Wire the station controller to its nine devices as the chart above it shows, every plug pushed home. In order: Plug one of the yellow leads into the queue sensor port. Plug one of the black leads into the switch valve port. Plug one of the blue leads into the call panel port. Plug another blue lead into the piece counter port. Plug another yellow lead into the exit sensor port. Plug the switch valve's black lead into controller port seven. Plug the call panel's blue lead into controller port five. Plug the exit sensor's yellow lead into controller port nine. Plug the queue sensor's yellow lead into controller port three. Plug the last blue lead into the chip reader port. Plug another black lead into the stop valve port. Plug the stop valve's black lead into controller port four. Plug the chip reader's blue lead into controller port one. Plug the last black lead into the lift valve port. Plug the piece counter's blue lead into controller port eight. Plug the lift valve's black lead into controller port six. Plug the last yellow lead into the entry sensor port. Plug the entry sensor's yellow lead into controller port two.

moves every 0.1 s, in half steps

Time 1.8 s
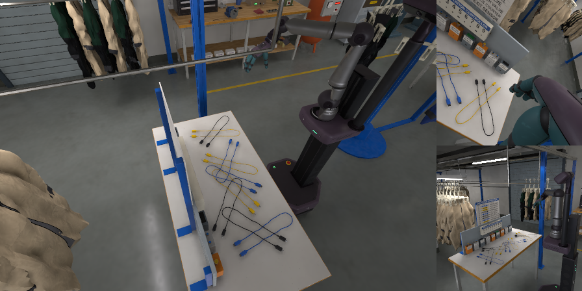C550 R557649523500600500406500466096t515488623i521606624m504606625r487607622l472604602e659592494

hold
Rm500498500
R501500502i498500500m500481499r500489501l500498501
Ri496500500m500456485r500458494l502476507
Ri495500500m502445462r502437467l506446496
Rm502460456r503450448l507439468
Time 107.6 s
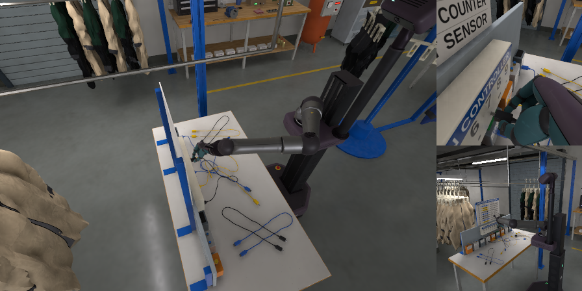C550 R472718417450584480465501594003t515534624i516560625m507544565r490543557l479541552e599666399

hold
Rt500507499i501492498m500501499
Rt501509498i502490497r500500499
Rt502511497i502489496
Rt502512496i502487495m500500499l500501499
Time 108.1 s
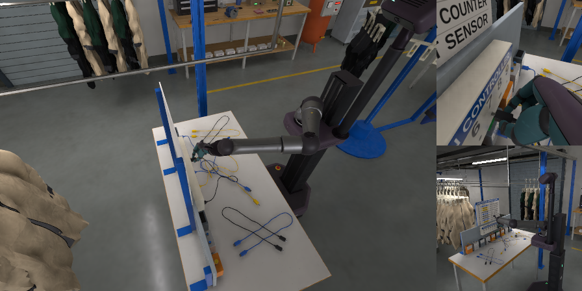C550 R472717417450584480465501594003t515534624i516560625m507545564r490543557l479541552e598666399

R498498501t503518494i503482493
R496498499t504531486i506470485m500500501r499500501l500500501
R493498498t507540477i509461476m500500501r499500500l500499501
R492500496t507540477
R490500495i509460476m500500499r500500499l500500499
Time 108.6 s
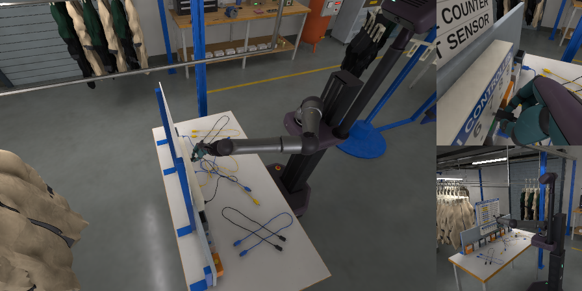C550 R472717416450584481465500594001t514537623i516560625m507545564r489543557l478541552e598666399

Rt507538478i509460475
Ri509459475
hold
hold
R495500491t509536480i510458474
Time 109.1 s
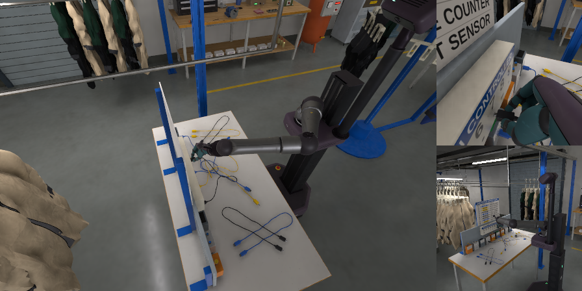C550 R471717416450584481465500594000t513538623i515561625m507545563r490543556l478541551e597667400

R493500486
R489500481
R486500479e490518501
R487502481e492518501
Rt508536479i509457475e492514501
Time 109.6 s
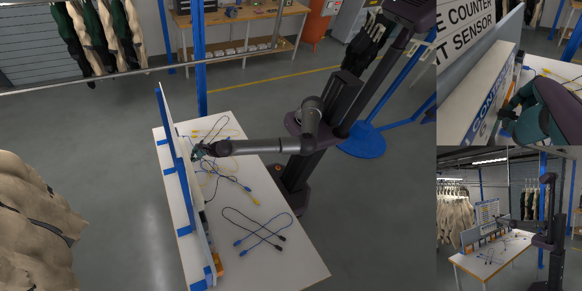C550 R471717415450584481466500594000t512540622i515563625m507545563r490543556l478541551e596668400

hold
hold
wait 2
R497498497
R499498504
R501498510
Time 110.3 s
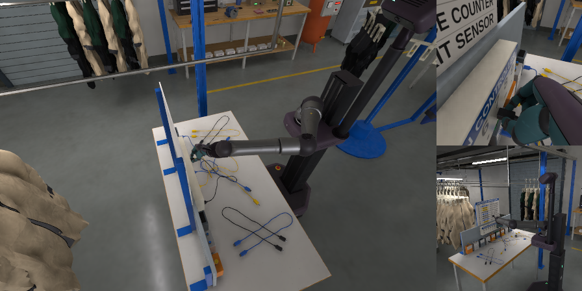C550 R470718415449584481465500594000t513540622i515564625m507545563r490543556l478541551e596669400

R502498512
R502496512
hold
hold
hold
R500498506t504528486i506465483
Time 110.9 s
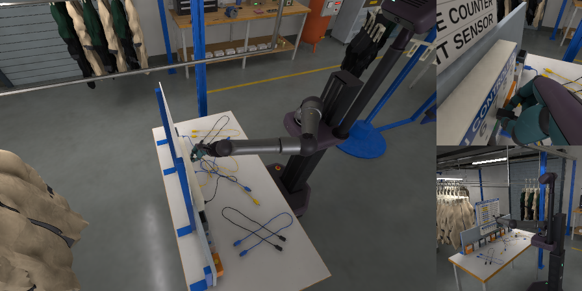C550 R470718415450584480464501593000t514540622i516563625m507545563r490543556l478541551e597668399

R498498507t501510496i502487496
R498496505t500499500i500501500
R502494506500498500500t500498499i499505500
R518476509501490502500t501498499i500506500
R539458514501478502500t501499499i500504500
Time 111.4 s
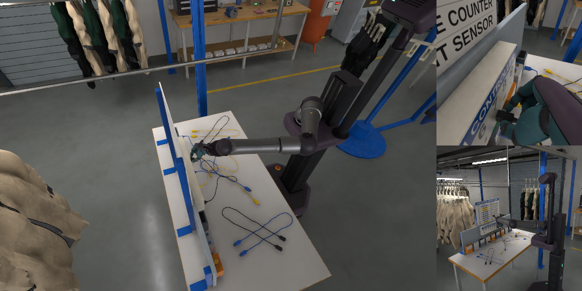C550 R470717416450584480463500593006t514534623i515567625m507545563r490543556l478541551e597667400

R560454515499458503500i500499500
R573462515498440501500t500496501m500499503r500499502l500500501
R572480511499434503500t500495502m500499507r500499504l501497503
R562494508499442503500t501495502m500498507l501498505
R550504504501450502500t501497501m500498504r500499506l501499503
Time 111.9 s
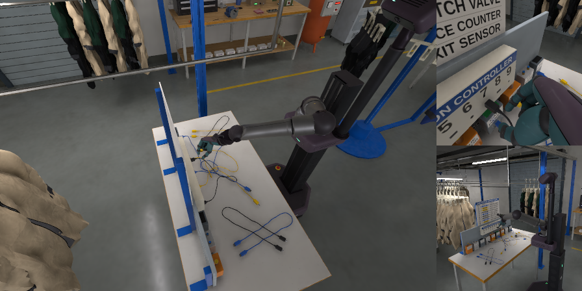C550 R483711417459583462433501575010t514530624i515566625m507543569r490542560l478539554e606637407

R543510502501456502500t501498500m500499503r500499505l501500502
R540510501501458502500r500499505l500500502
R538510500498460501500t500499500m499500502r500500502l500500502
R535506498499462503500m499501502r500500502e425412682
R534504495499462503500l501500502e427438675
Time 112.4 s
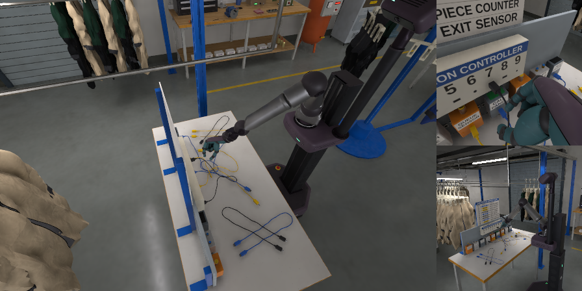C550 R491714417471583452415501553011t515528624i516566625m506542572r490541565l478539557e595613436

R532502493499462503500e435462662
R531504491499462503500m500501502
R531508491496464501500l500500501
R533514493496458501500
R542524492496450499500
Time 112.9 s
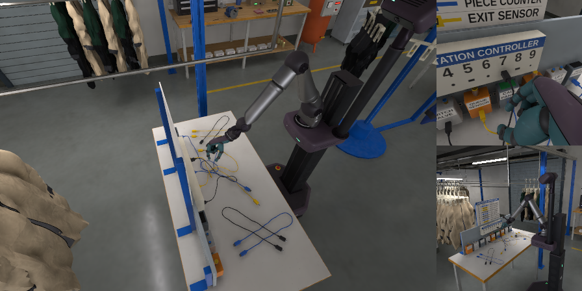C550 R496716416481583447406500533012t515527624i516566625m506543574r490540566l479539559e584608464

R546530493496444499500
R554538490496434499500
R562550485494422500500
R572560482494410500500
R575568478492402501500
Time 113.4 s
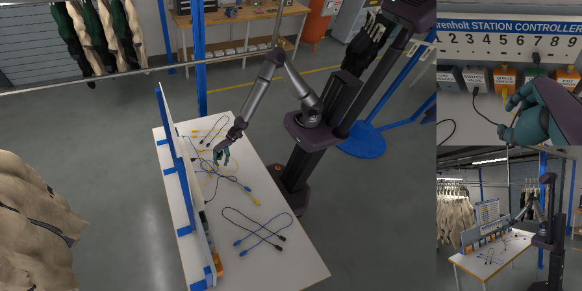C550 R509726413510582444401501485012t515528624i516566625m506544574r490540566l478539559e569622497

R577572478492398501500
R576580476491398499500
R576586474493400498500
R575590472495406498500
R571586471497416497500
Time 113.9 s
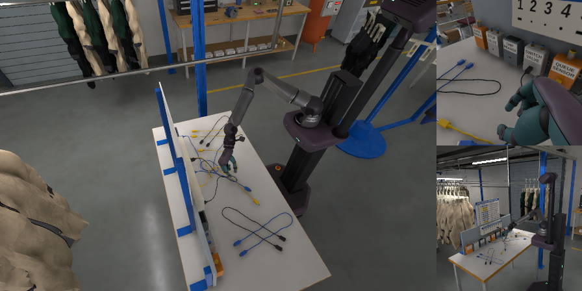C550 R525741408544580459433500426012t515528624i516566625m506544575r490540566l478539559e557663520

R561574475497436497500
R548556481499456498500
R532534489499476498500
hold
hold
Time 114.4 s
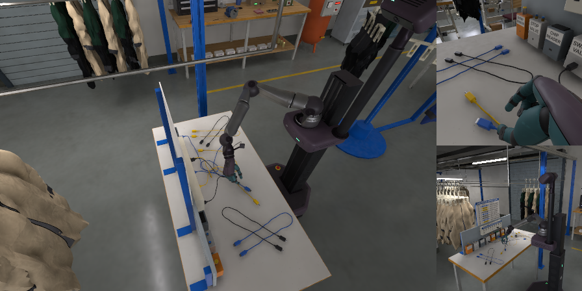C550 R534752405556579474458500409012t515528624i516566625m506544575r490540566l478539559e553678516

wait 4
R502500499
hold
hold
R518506492505506507500t500497500i499503500
R535512486506512513500
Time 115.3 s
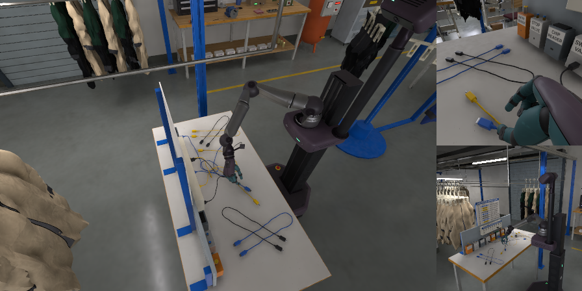C550 R534752404555579474458500409013t515527624i515567625m506544575r490540566l478539559e553678516

R549516483508516518500
R553516482509518520500i500501500
R547514484508516518500
R540514486507512514500
R525522493
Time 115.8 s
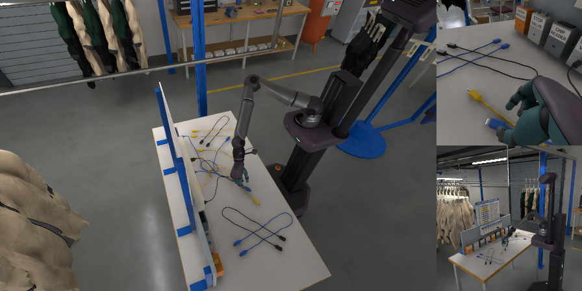C550 R542756401544586474449500414016t515525624i515569625m506544575r490540566l478539559e552664511

R514532497501504504500
R506540500
R503542501
R503534501
R503524501
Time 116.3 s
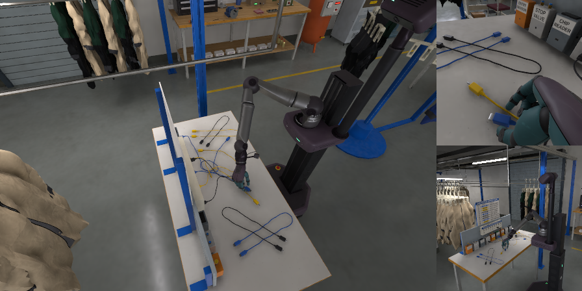C550 R544763400541587474447500415016t515525624i515569625m506544575r490540566l478539559e551667508

R503514501
hold
hold
hold
hold
Rt500504500i500496500
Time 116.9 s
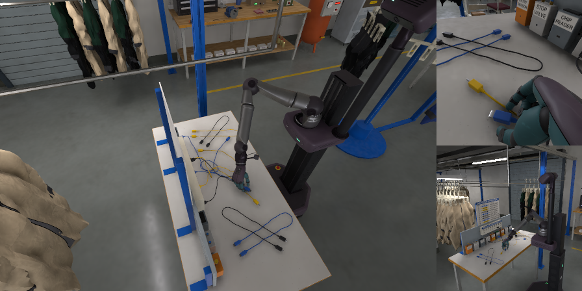C550 R544765400541587474447500415016t515525624i515569625m506544575r490540566l478539559e550669508

hold
Rt500504500i500495500
Rt500503500i500495500
Rt500503500i500495500
Rt500503500i500495500
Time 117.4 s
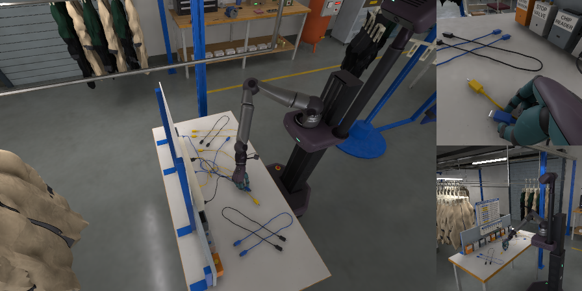C550 R544765401541587474447500415007t515530624i515562626m506544575r490540566l478539559e550669508

Rt500503500i501495500
Rt500504500
Rt500505499i501494498m500500499r500500499
Rt501511497i502488496m500500497r500500497l501500498
Rt501515495i502484494
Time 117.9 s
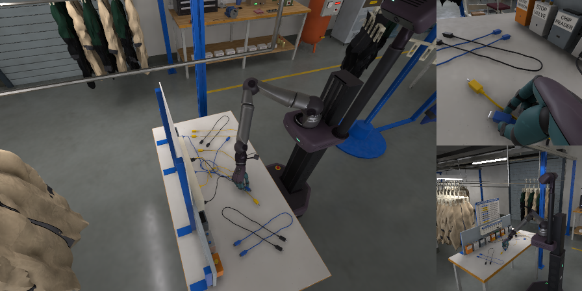C550 R544765401541587474447500415004t515532624i516558626m506544573r490540565l479539558e550669508

Rm500500497r500500497l501500497
Rt502516495i503484494m500500497r500500497
Ri503484494m500500497r500500497l501500497
Rm500500497r500500497
hold
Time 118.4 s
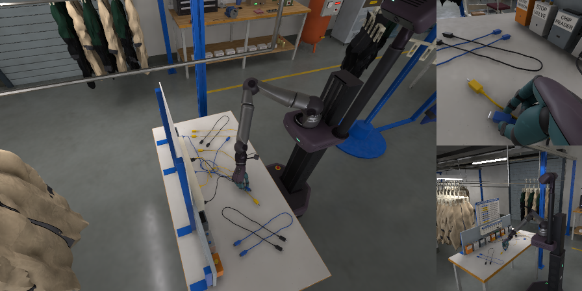C550 R544765401541587474447500415003t515532624i517558625m506544569r490540561l479539555e550669508

Rm500500497r500501497l500500498
hold
R501482502500506500500m500500497r500501497l500501498
R497452503500514500500
R487420506499532498500m500500497r500501498l500501499
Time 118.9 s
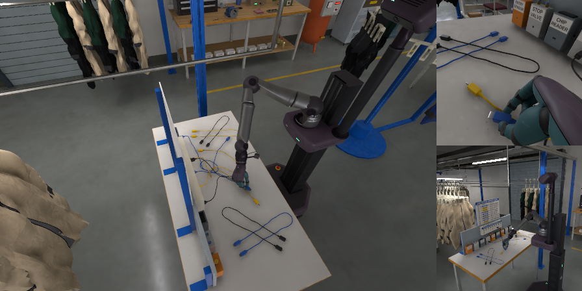C550 R544763401541587473445500417003t515532624i517558625m506544565r490541557l479540552e551665508

R476396510497556497500
R464386512496578495500
R455390516494592496500m500501499r499502499l500501499
R446398515494598496500
R439408515493602498500
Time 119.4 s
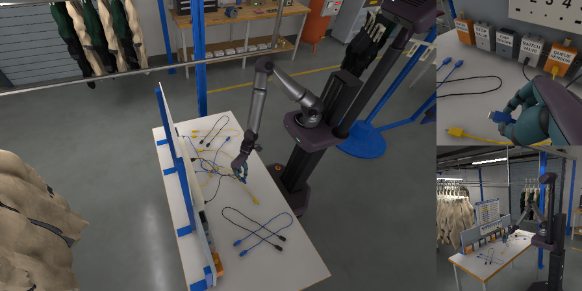C550 R536743402525585454412501452004t515532624i517558625m506545562r490543556l478541551e561632495

R433416515491602499500
R431422513492604501500
R428428512492602503500
R427432508492600503500
R423438503493600505500
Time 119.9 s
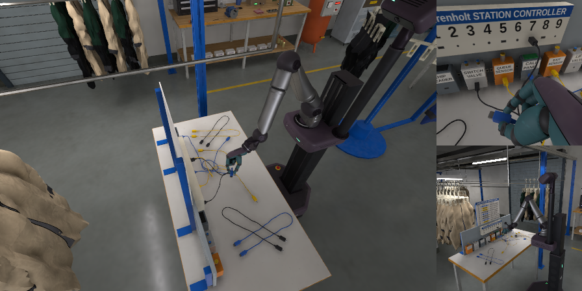C550 R519727404485582444403500526004t515532624i517558625m506545562r490543556l478541551e579611468

R421444498493598505500
R415452493493598505500
R409462489495598504500
R406474484494596502500
R404484478496588501500
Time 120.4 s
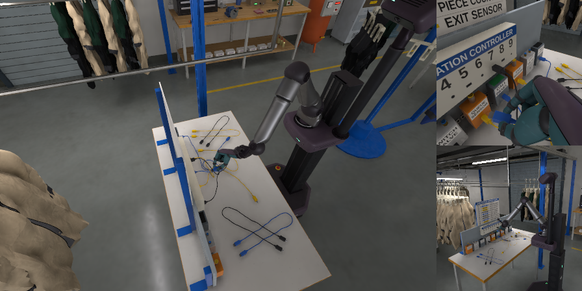C550 R501718404452578460435500576004t515532624i517558625m506545562r490543556l478541551e584613449

R411496476496574501500
R423504478498552501500
R441508482498532501500
R463504490
hold
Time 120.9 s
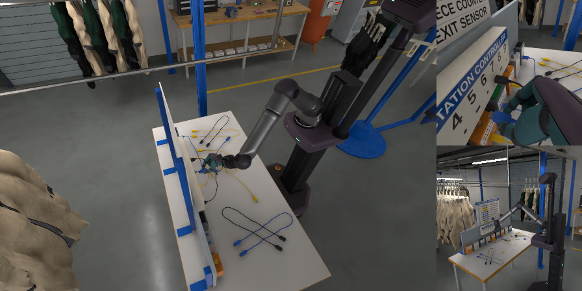C550 R486718400441578478466501594004t515532624i517558625m506545562r490543556l478541551e575627439

R494498500501502502500
hold
hold
hold
hold
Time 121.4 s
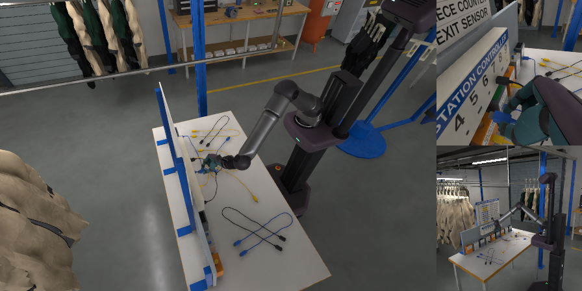C550 R485718400440577479467500594004t515532624i517558625m506545562r490543556l478541551e574628439

hold
R499498504t504515495
hold
hold
hold
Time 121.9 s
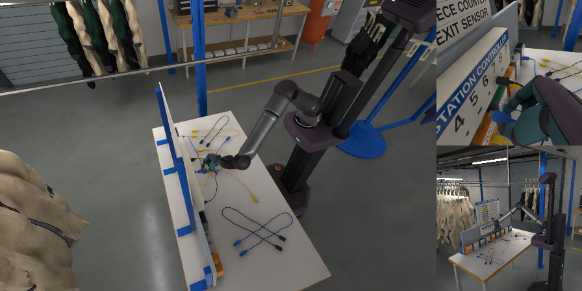C550 R485718400440577479466500594004t516533624i517558625m506545562r490543556l478541551e574628439

hold
hold
hold
R494496502502500493500
R487496500504500488500
R483494500507500483500
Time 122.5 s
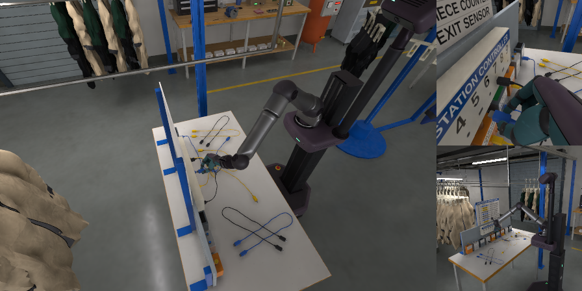C550 R484718400443580480467500594004t516533624i517558625m506545562r490543556l478541551e573628439

R482494498508500480500t501515495
R484496497
R484496497
R487498498
R487498498
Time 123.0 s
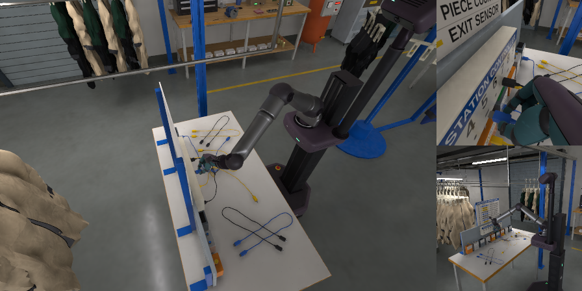C550 R480718399449584482467500594004t515533624i517558625m506545562r490543556l478541551e570632440

R489498499
R489498499
hold
R496498501
R498498501500498500500
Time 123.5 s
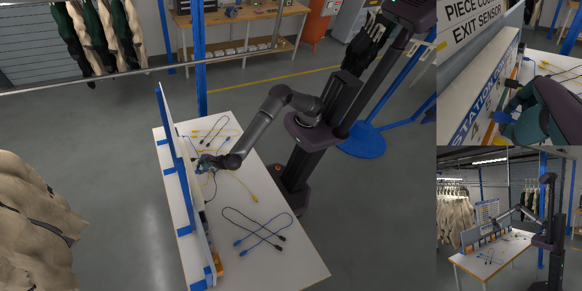C550 R479718398449584482467500594004t514533624i516558625m506545562r490543556l478541551e569633439

hold
hold
hold
R496498495t505526490i504473488m500500501r500499501l500500501
R494500489t507539480i508462476
R494500487t508541477i509459473
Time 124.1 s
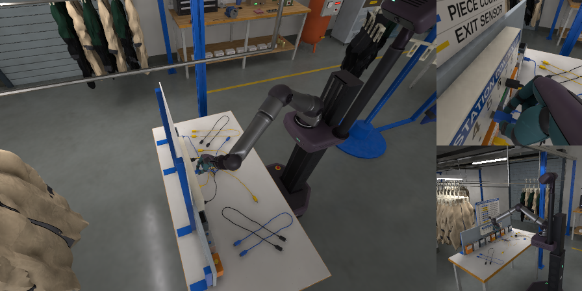C550 R479718398450585483466499594002t514534624i516558626m506545563r490542556l478541551e569634439

Rt508541477i509458472
Rt509540478r500501499
Rt509537479i511455471l501500499
Rt509536480i511454470m500500499
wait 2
R493500492
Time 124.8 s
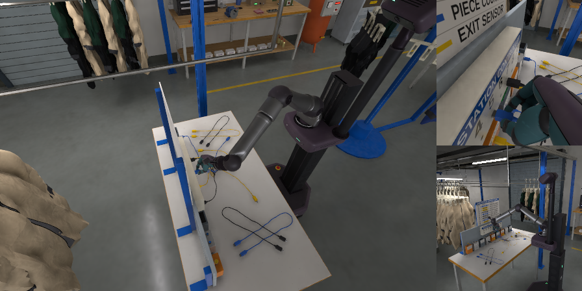C550 R479718397450585483466499594001t513537623i515561626m506545562r490543556l478541551e569635438

R489500487
R488500483
R485500482
Rt507537479i510454472
hold
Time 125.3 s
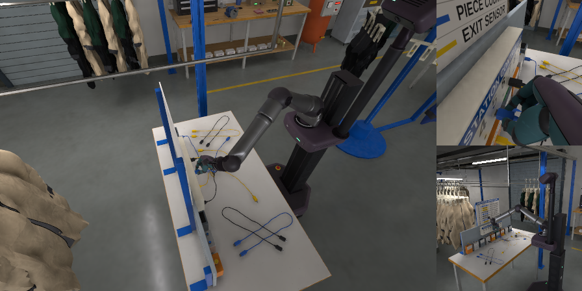C550 R478717396449585483467499594000t513540622i515564626m506545562r490543556l478541551e568637437

hold
Rt509533481i511451471
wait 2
R494502487
R493502486
R492502484
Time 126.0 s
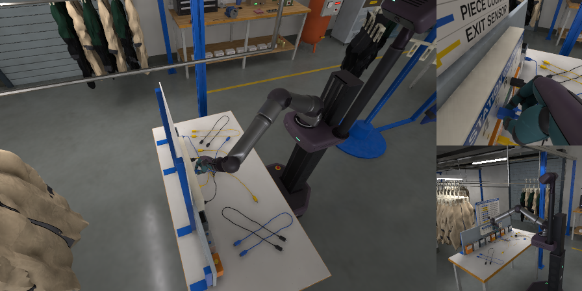C550 R477718396449585484467499594000t512543621i515566626m506545562r490543556l478541551e568637437

R493502486
hold
hold
hold
R496502499
R499500509
